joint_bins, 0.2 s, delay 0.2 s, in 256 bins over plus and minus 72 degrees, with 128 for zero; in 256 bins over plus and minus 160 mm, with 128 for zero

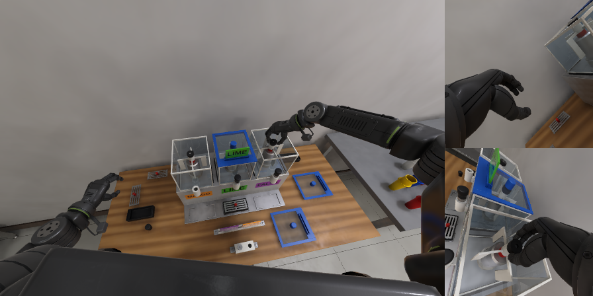R joints 86 46 -105 80 118 -44 -48, 571 -185 350, 0 -1 -100, 38 93 -1, 26, tips 13 20 105, 20 59 106, 5 59 106, -9 34 55, -18 33 49. L joints -62 40 30 124 145 3 -97, 334 414 316, 56 0 -83, -83 1 -56, 34, tips 13 -16 105, 20 -62 105, 5 -63 105, -8 -34 55, -18 -33 50. Torso joints 911. Base. Head 5 52. Camera 127 5 848, 62 5 -79, 8 -100 0

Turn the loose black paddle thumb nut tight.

130 140 124 149 121 154 161 27 130 142 123 126 119 125 128 119 126 128 128 126 128 129 126 128 127 128 128 128 128 128 110 128 128 128 128 128 128 128 128 128 128 128 128 128 128 128 129 128 128 128 128 128
